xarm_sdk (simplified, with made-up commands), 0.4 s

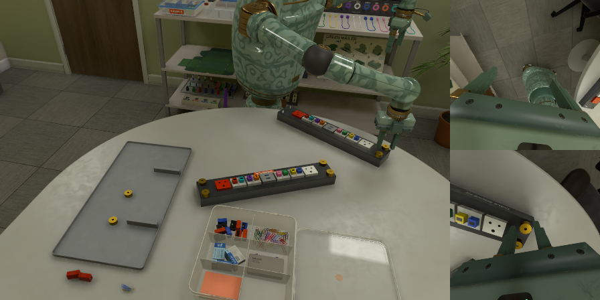R 628 -155 56, 0 0 -100, 84 54 0, 35. L 435 293 234, 0 0 -100, 0 -100 0, 110. Base. Camera 848 -1253 763, -52 60 -61, 75 66 1
right.set_servo_cartesian([627.7, -155.4, 55.5, -179.9, 0.2, 123.0])
right.set_gripper_position(268)
left.set_servo_cartesian([434.7, 293.1, 233.6, 179.9, 0.2, 0.1])
left.set_gripper_position(850)
base.move(0.0, 0.0, 0.0)

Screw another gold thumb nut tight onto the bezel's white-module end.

right.set_servo_cartesian([627.8, -154.5, 55.1, -180.0, 0.2, 91.2])
right.set_gripper_position(112)
base.move(0.1, 0.1, 0.0)
